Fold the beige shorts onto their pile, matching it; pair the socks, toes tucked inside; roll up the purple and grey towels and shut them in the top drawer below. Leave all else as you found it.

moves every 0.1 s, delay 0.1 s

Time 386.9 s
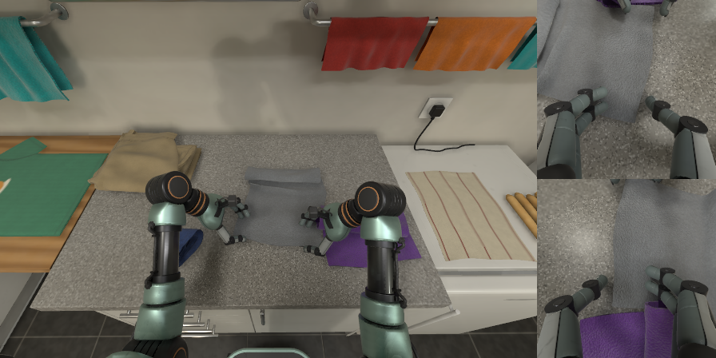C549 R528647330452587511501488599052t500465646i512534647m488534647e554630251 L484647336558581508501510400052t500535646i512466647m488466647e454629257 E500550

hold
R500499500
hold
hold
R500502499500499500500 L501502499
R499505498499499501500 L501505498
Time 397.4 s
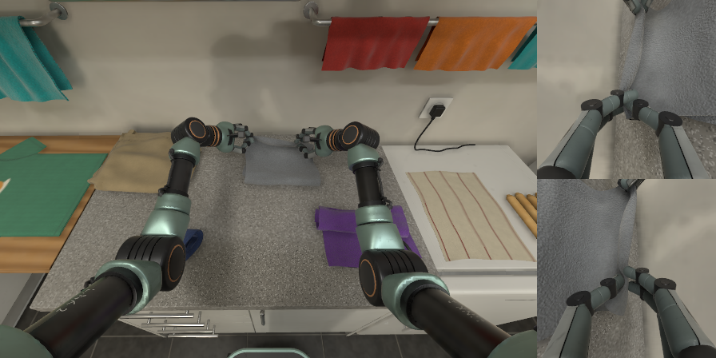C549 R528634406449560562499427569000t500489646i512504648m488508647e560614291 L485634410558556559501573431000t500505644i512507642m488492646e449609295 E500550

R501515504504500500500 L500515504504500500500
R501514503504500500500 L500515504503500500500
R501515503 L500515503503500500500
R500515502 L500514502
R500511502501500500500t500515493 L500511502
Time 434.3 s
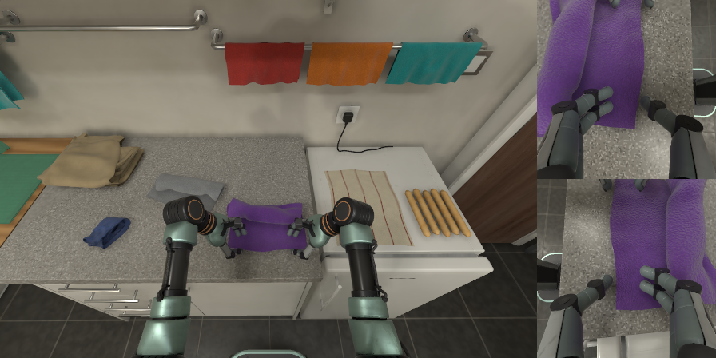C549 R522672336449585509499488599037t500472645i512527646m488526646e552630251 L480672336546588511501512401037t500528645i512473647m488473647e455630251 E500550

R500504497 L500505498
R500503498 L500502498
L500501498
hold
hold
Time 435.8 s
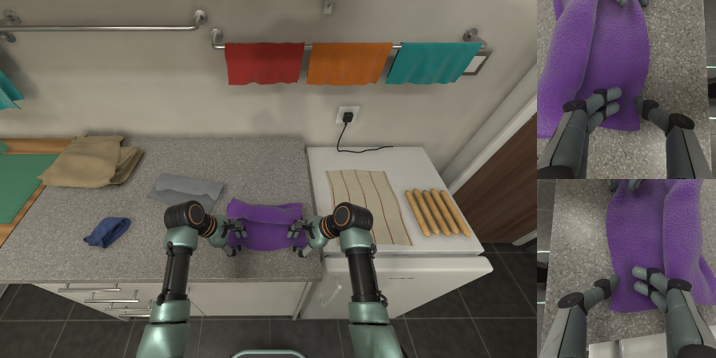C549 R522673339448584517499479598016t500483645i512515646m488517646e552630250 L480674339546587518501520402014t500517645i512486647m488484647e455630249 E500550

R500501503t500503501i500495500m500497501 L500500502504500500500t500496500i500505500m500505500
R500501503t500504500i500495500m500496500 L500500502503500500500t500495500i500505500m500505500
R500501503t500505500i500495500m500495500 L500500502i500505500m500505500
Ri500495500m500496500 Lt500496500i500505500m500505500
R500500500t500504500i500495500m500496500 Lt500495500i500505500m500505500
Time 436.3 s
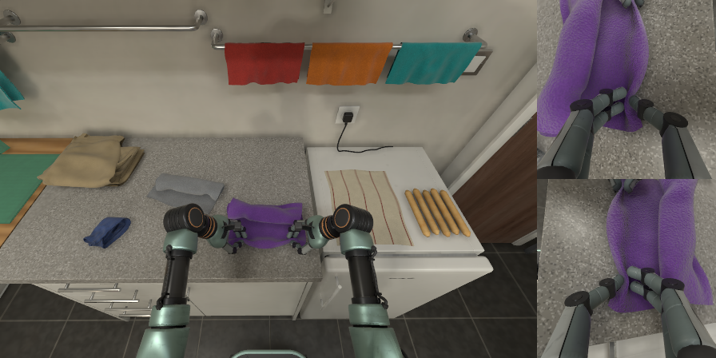C549 R522673340448583520499476597003t500489645i512508647m488511646e552630249 L480673340546586522501524403003t500512646i512493647m488490647e455630248 E500550

Rt500505500i500495500m500496501 L500500499t500494500i500506500m500506500
Rt500505500i500494500 Lt500493499i500507499m500506499
Rt500506499i500493499m500495500 Lt500491496i500508497m500507497
Rt500502499m500493499 Lt500479489i500517491m500517492
Rt500510496i500491496m500493497 Lt500469481i500525486m500525487
Rt500522489i500482491m500484493 Lt500467479i500527484m500527486
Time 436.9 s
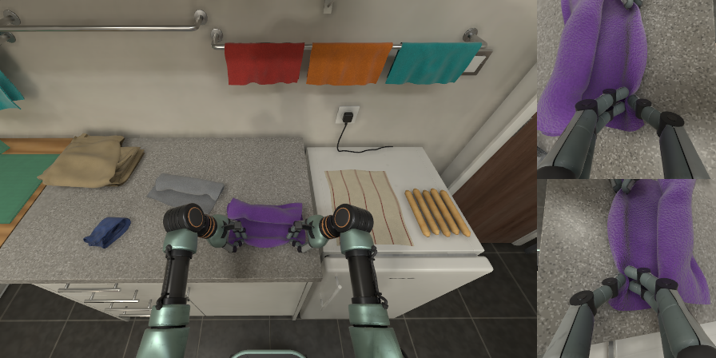C549 R522673340448583520499476597000t500490647i512505648m488509648e552630249 L480673340546586522501525403000t500509646i512496647m488494647e455630248 E500550

Rt500532480i500475485m500476487
Rt500533478i500473483m500475486 Lm500525486
Rt500529480i500479487
Ri500487492
hold
R500499499499500500500 L500498499499500500500
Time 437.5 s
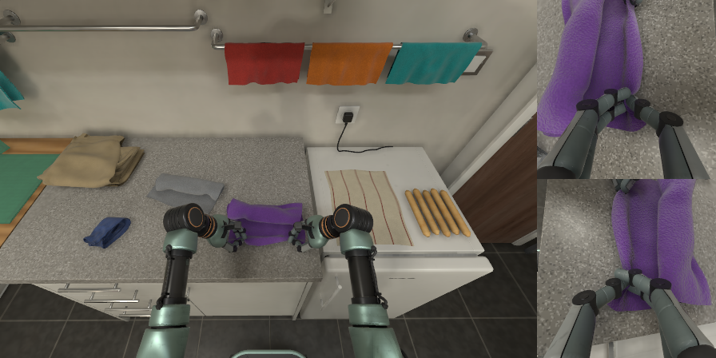C549 R522673340448583520499476597000t500496644i512492642m488508646e552630249 L480673340546586522501525403000t500508646i512498647m488494647e455630248 E500550

R500497500498500500500i500487491 L501495500498500500500
R499494502497500500500 L501491502497500500500
R499491503496500500500 L501488505496500500500t500473481i500512492
R499489503496500500500 L501487506496500500500
R500490503495500500500 L501487506495501500500
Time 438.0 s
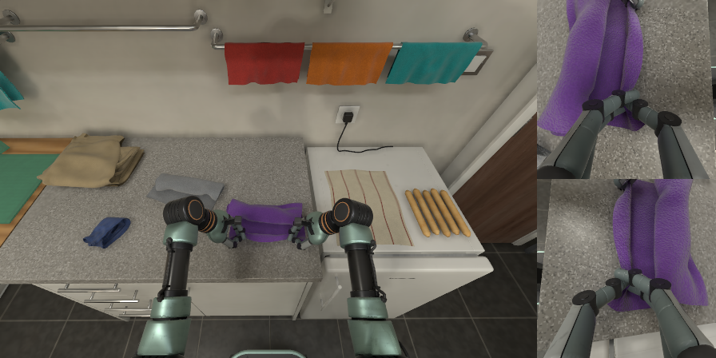C549 R521670341448584515499482598000t500496644i512492642m488508646e552630253 L480668342546587517501519402000t500504644i512509641m488493647e455629252 E500550

R500491504495500500500 L500487506495500500500
R500491505495500500500 L500487506495500501500
R500491505495500500500 L500489507495500501500
R500492505495500499500 L500490509495500501500
R500492507495500499500 L500491510495500501500
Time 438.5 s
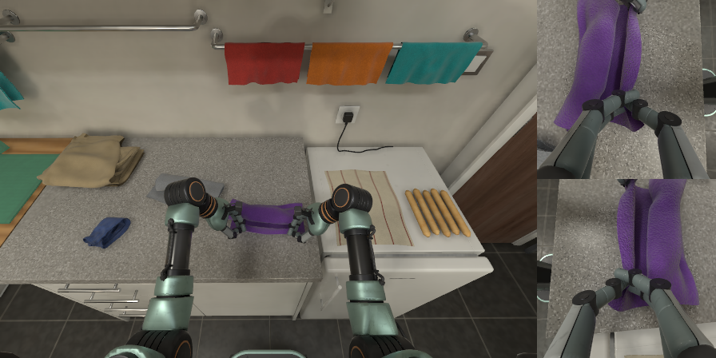C549 R521666344449586507499491600000t500496644i512492642m488508646e552628260 L480663346545589509501509400000t500504644i512509641m488493647e455627262 E500550

R499493507495500499500 L500491510495500500500
R500494508495500498500 L500492511495500500500
R500495507495500498500 L500493511495500500500
R500495506496500498500 L500495509496500500500
R500497503497500498500 L500496505497500500500
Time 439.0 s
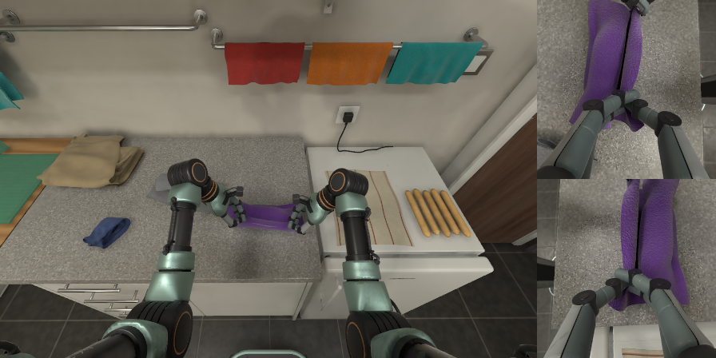C549 R521664347451587500499499600000t500496644i512492642m488508646e552626269 L480660351545589501501501400000t500504644i512509641m488493647e454624272 E500550

R500498501 L500497502
hold
hold
R500499499
hold
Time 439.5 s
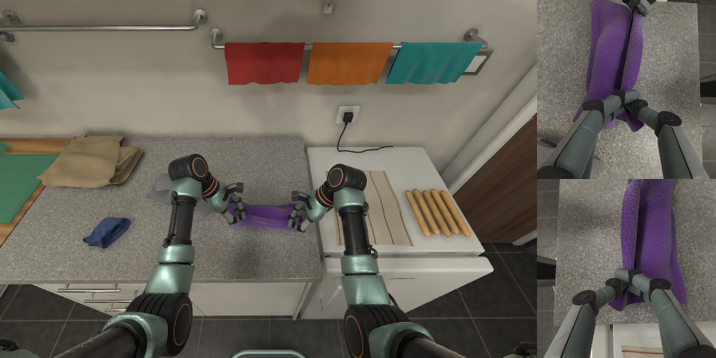C549 R521663348452588499499500600000t500496644i512492642m488508646e551625270 L480660352545589500501500400000t500504644i512509641m488493647e454623274 E500550

R500499502 L500500502
R500499504499500500500 L500500504499500500500
R500499506 L500499507498500500500
R500499508498500500500 L499500509498500500500
R500499509498500499500 L499500510498500500500
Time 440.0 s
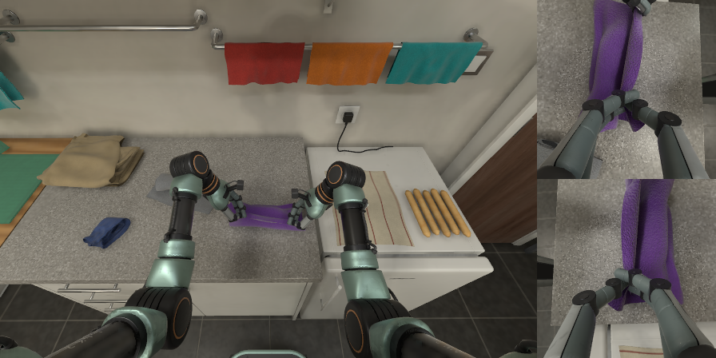C549 R521663351452588497498502600000t500496644i512492642m488508646e552624273 L480660355545589498501498400000t500504644i512509641m488493647e453621277 E500550

R500500509498500499500 L500501510498500500500
R499500508 L500501510
R500501507501501500500 L500502509501499500500
R500502507503501500500 L500503508503499500500
R500504505503500500500 L500504508503500500500
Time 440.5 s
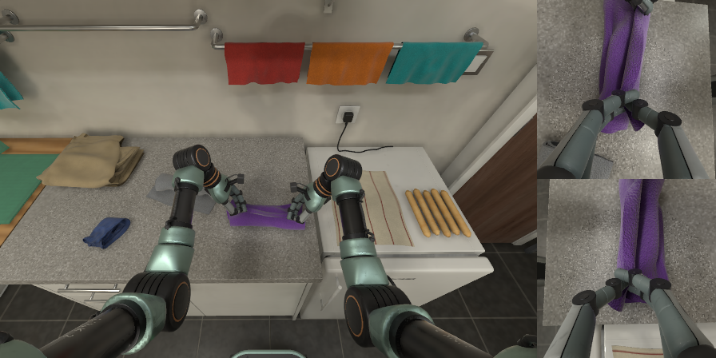C549 R521664355453588497499503600000t500496644i512492642m488508646e552622277 L480661360545589498502497400000t500504644i512509641m488493647e452619282 E500550

R500504504503500500500 L500504506503500500500
R500503503 L500502504502500500500
R500501501501500500500
L500499500
hold
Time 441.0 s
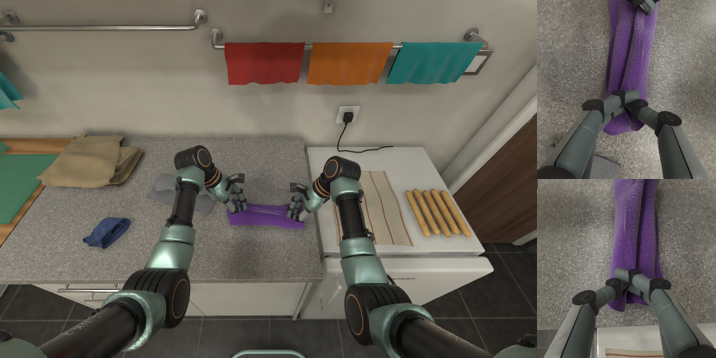C549 R521666357453588500499500600000t500496644i512492642m488508646e552622278 L480663363545589500501500400000t500504644i512509641m488493647e452618283 E500550

hold
R501499500502500499500t500523484i500491493m500479489 L499499500502500501500t500477484i500508494m500522488
R502499502504500498500t500506494i500507500m500494496 L498499502504500502500t500494494i500492501m500506495
R501498502505500499500t500485500i500524504m500511500 L499498502505500502500t500514500i500479504m500488499
R500498502505500499500t500478502i500529505m500517501 L499498502505500501500t500522502i500473505m500482500
R500498502505500500500t500475503m500518501 L500498502505500500500t500525503m500482501
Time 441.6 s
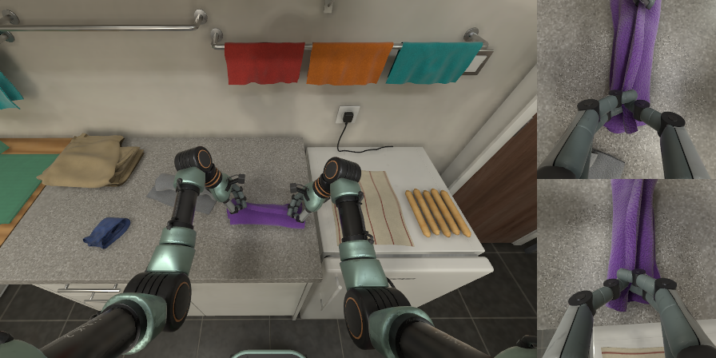C549 R522666359454589505499494600007t500487644i512506644m488516646e552622276 L480663364543590506501506400003t500512643i512498642m488484646e452619281 E500550

R500498503505500500500t500484502i500519503m500511501 L500499503505500500500t500517503i500477505m500489501
R500498505505500500500t500495500m500503500 L500499504505500500500t500505500m500496500
R500498507505500500500 L500498507505500500500m500501500
R500498508505500500500t500502500 L500497508505500500500t500498500i500497500m500501500
R500498508504500500500 L500497508505500500500t500499500
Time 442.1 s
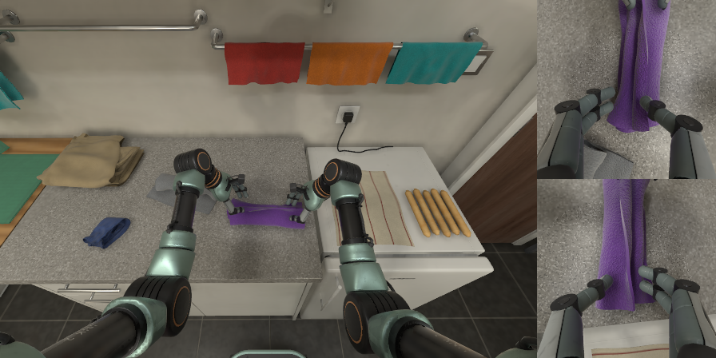C549 R522665362454588513499485599035t500473645i512525647m488526647e552623275 L480662367543589514501515401034t500527645i512476647m488475647e453620280 E500550

R500498508503500500500t500501500 L500498508
R500498508 L500498508
R500499507 L500498507
R500499506 L500499506
R500499505 L500499506
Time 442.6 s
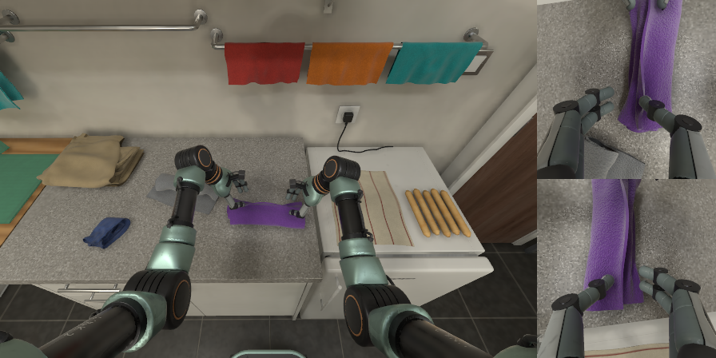C549 R521665367454588515499483598034t500474645i512525647m488526647e552621278 L480662372543589516501517401034t500526645i512475647m488475647e452618283 E500550

R500498506 L500499505
R500498506 L500499505
R500499505 L500498505
R500500505 L500499505
R500499505 L500499505
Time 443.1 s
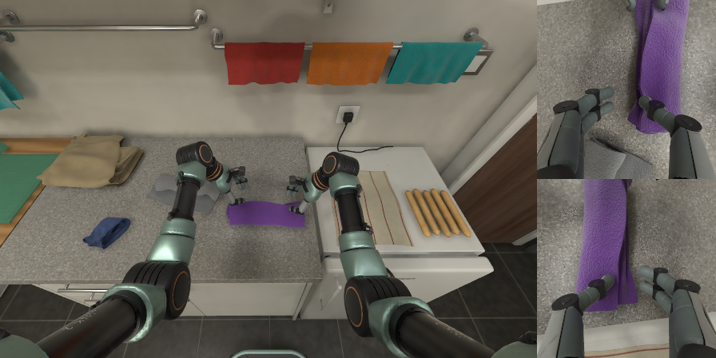C549 R521665370454588515499482598034t500474645i512525647m488526647e552620282 L479662375543589516501517401034t500526645i512475647m488475647e452616286 E500550

R500498505 L500499505
R501499505 L500498505
R501499506 L500499505
R500499505 L500499505
L500499503
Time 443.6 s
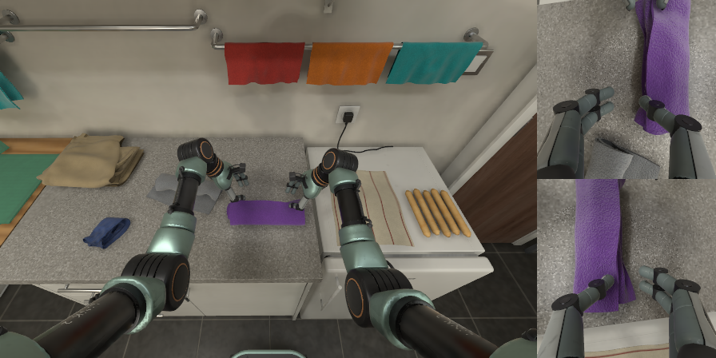C549 R521665373454588515499482598034t500474645i512525647m488526647e553618285 L479662379543589516501517401034t500526645i512475647m488475647e451614289 E500550

hold
R500498499
hold
hold
hold
R500495500 L500495500
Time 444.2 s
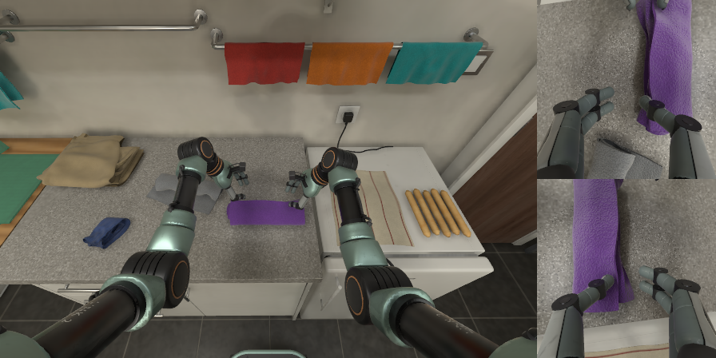C549 R521665374454588515499482598034t500474645i512525647m488526647e553617285 L479662379543589516501517401034t500526645i512475647m488475647e451613290 E500550

R500491501 L500490501
R500486501 L500485501
R500483500 L500482501
R500481500 L500481500
R500481500 L501481500
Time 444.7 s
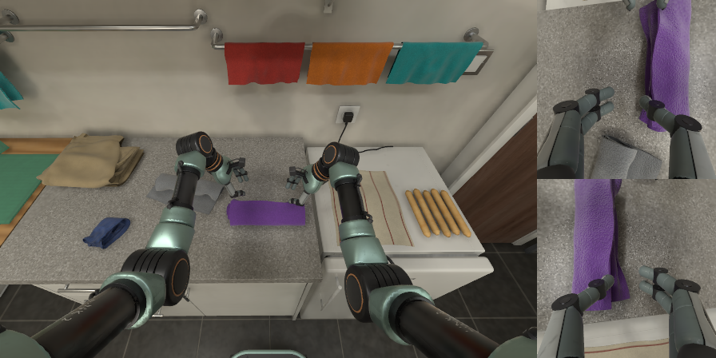C549 R521659374454588515499482598034t500474645i512525647m488526647e553617286 L479656380543589516501517401034t500526645i512475647m488475647e451612291 E500550

R500485499 L501485499
R500489499 L500489499
R500494498 L500495498
hold
L500498499
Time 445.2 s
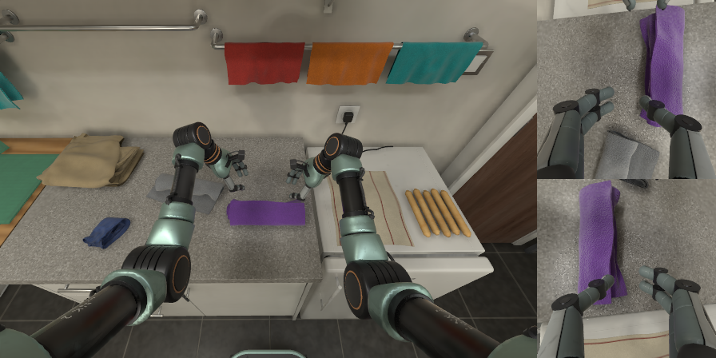C549 R521653375454588515499482598034t500474645i512525647m488526647e552616287 L480651380543589516501517401034t500526645i512475647m488475647e452612292 E500550

hold
B500501500
B502509500
B505523500
B509538501
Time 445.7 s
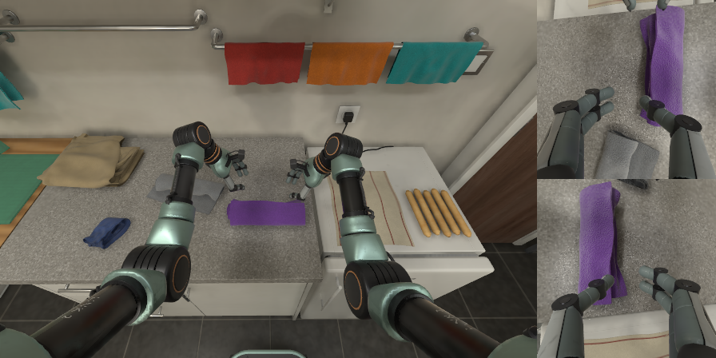C549 R521653375454587515499482598034t500474645i512525647m488526647e549616288 L479650380543589516501517401034t500526645i512475647m488475647e448612292 E500550

B511550501
B512555501
R496499500 B512555501
B511549501
B508537501
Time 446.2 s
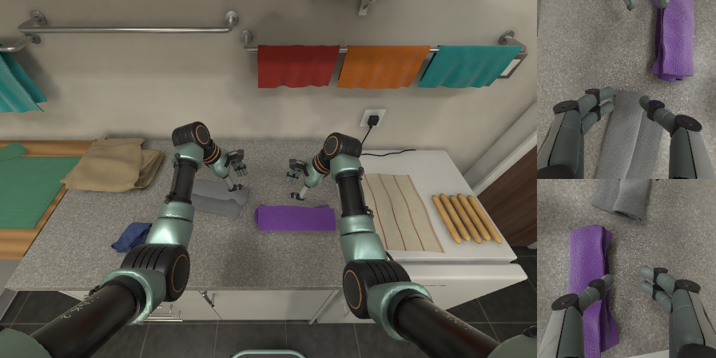C549 R522653374455588515499483598034t500474645i512525647m488526647e552616287 L480651380544589516501517401034t500526645i512475647m488475647e451611292 E500550

B505522500
hold
hold
hold
hold
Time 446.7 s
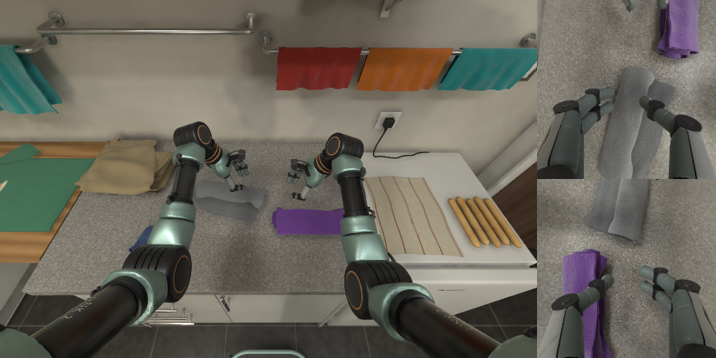C549 R522653374454588515499482598034t500474645i512525647m488526647e553616287 L480650380543589516501517401034t500526645i512475647m488475647e452612291 E500550

hold
hold
hold
hold
hold
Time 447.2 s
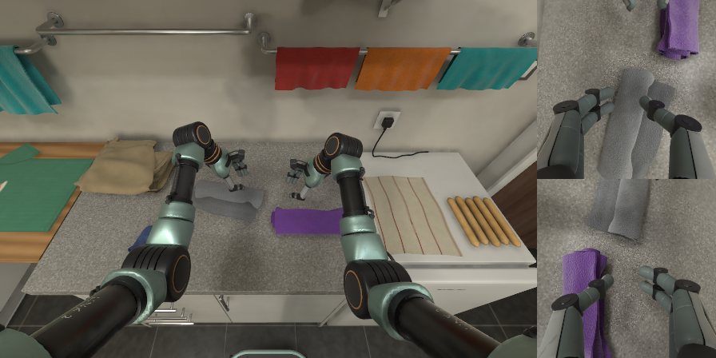C549 R522654375454588515499482598034t500474645i512525647m488526647e553616287 L480651380543589516501517401034t500526645i512475647m488475647e452612292 E500550

L501499498
Lt500503500i500497500m500497500
L494496495502499502500t500508500i500492500m500492500
L487493489503499504500
L480491482505498507500
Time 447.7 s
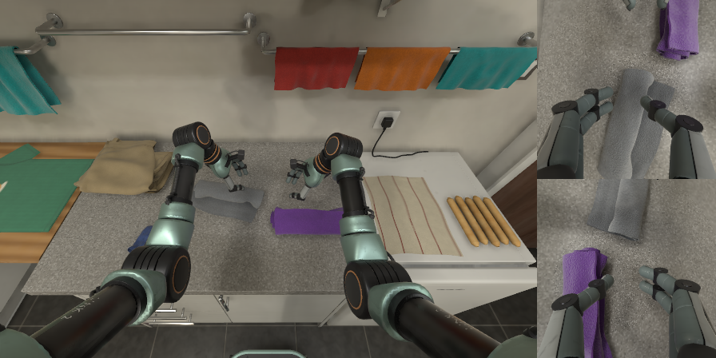C549 R521654374454588515499482598034t500474645i512525647m488526647e552616287 L478650379541589518502519402043t500531645i512471647m488470647e452614289 E500550

L475489477507497509500
L472489473508497510500
L470491473507497511500
L471494474507497510500
L470495474507497510500
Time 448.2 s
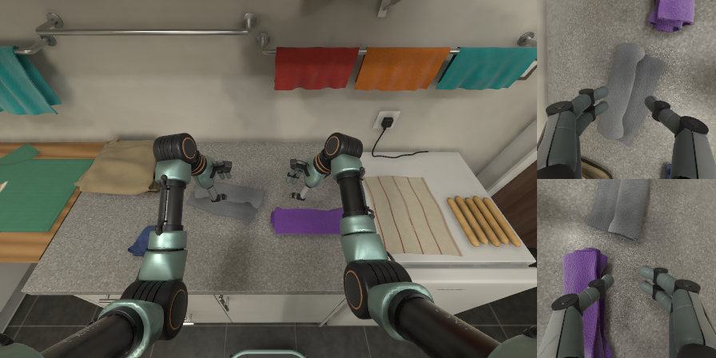C549 R521653375454588515499482598034t500474645i512525647m488526647e552616287 L464645367525592531502531405050t500534645i512467647m488467647e450623274 E500550

L470496474507498510500
L471497474506497510500
L471499474506496510500
L471501474507495510500
L470502474508494510500
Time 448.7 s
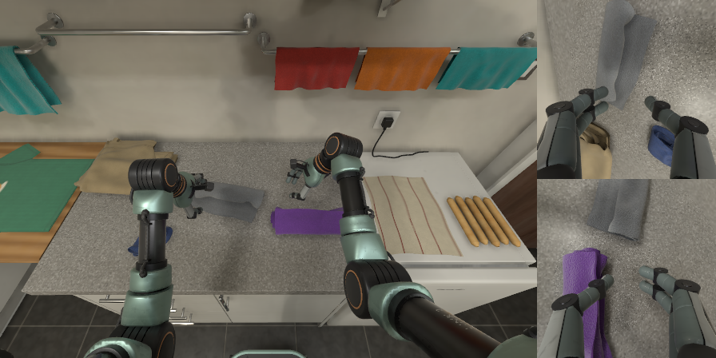C549 R521653375454588515499482598034t500474645i512525647m488526647e552616287 L448644354507590543501543410050t500534645i512467647m488467647e445629257 E500550

L470503474508494509500
L470504474507494509500
L470505474507494509500
L470506474507494509500
L471507473507494509500
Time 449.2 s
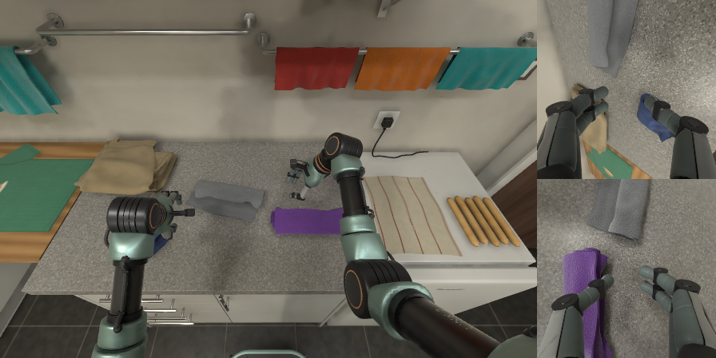C549 R521653375454588515499482598034t500474645i512525647m488526647e553616287 L432646341487583554502555416050t500534645i512467647m488467647e435631235 E500550

L472507473508494509500
L473507472508493510500
L473508470508493510500
L475508470508494508500
L476509469508495506500
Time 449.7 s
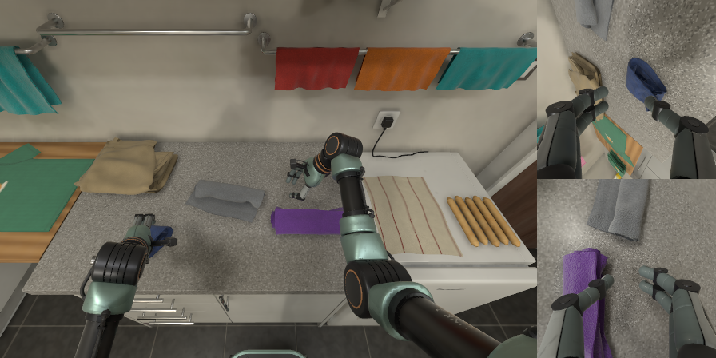C549 R521653375454588515499482598034t500474645i512525647m488526647e553616288 L417650327468571562501566425050t500534645i512467647m488467647e425623211 E500550

L477510468508496505500
L478510469508496504500
L478511467508496503500
L480512468508496503500
L481514468508495503500
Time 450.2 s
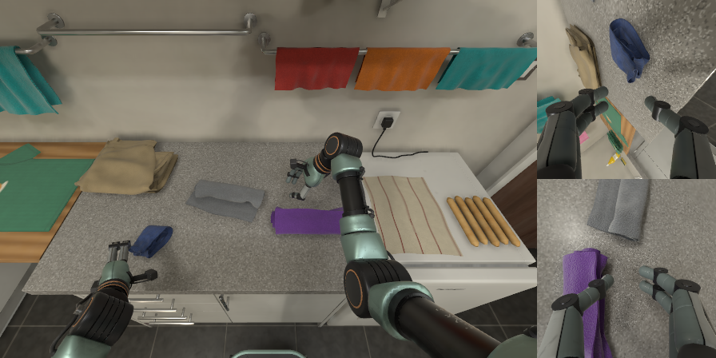C549 R522653375454588515499482598034t500474645i512525647m488526647e553616288 L405655311458559569501576435050t500534645i512467647m488467647e410606193 E500550

L483516468510495504500
L485519467511495505500
L489523469511496503500
L491527472510498501500
L493530476510499501500
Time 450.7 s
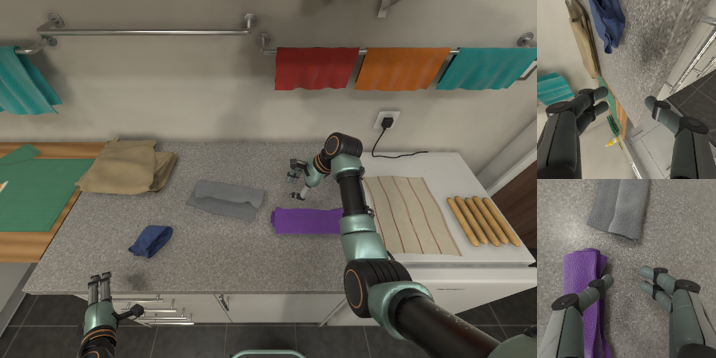C549 R522653375454588515499482598034t500474645i512525647m488526647e553616288 L397666295450544575500586450050t500534645i512467647m488467647e415600184 E500550

L495533478509500500500
L498523485506500500500
L500509493503500500500
hold
hold
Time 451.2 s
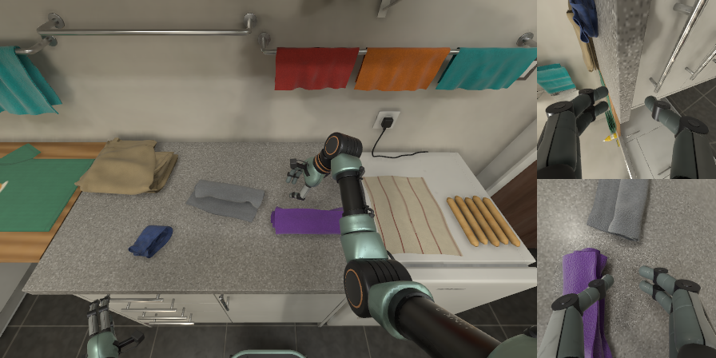C549 R522653375454588515499482598034t500474645i512525647m488526647e553616288 L395677288449535579500591459050t500534645i512467647m488467647e421603183 E500550

hold
hold
L498515496504500500500
L497531493508500500500
L497539494509500500500
L498540497507501500500
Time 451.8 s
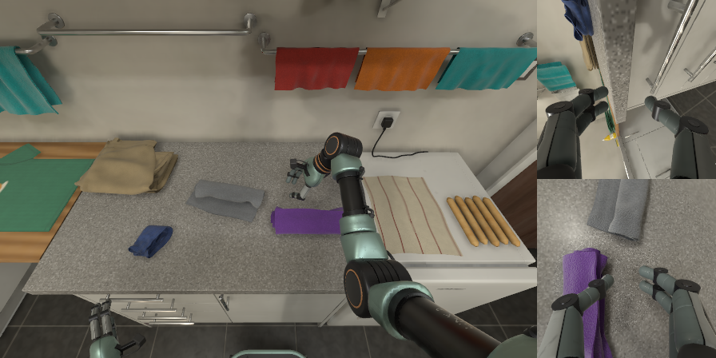C549 R522654375454588515499482598034t500474645i512525647m488526647e553616288 L394687287449528581500594467050t500534645i512467647m488467647e426609188 E500550

L498540501506501499500
L499537503505501499500
L500530504504501499500
L501521503503501499500
L501510501
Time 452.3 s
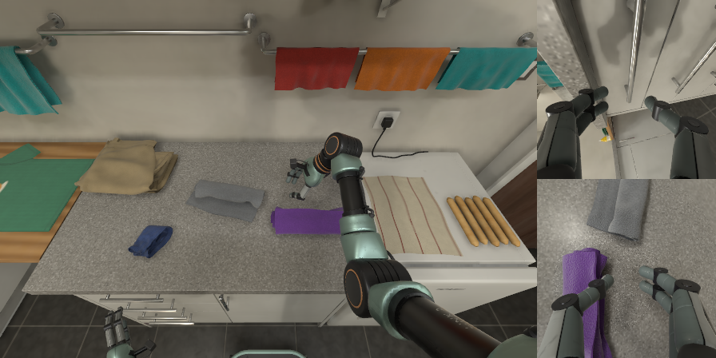C549 R522654375454588515499482598034t500474645i512525647m488526647e553616288 L394703288451522585500597475050t500534645i512467647m488467647e430621203 E500550

hold
hold
hold
hold
L499501502501499501500t500495500i500505500m500505500
